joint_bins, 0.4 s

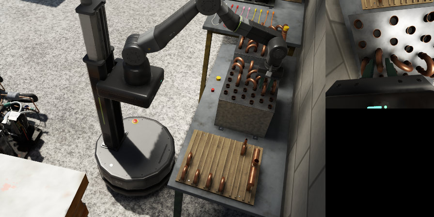R joints -12 56 55 0 69 -77, 706 77 227, 0 0 -100, -100 1 0, 30. Torso joints 492. Base. Camera 602 -1128 1254, -23 64 -73, 94 33 0

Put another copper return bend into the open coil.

128 126 127 128 131 128 69 128 128 128 128
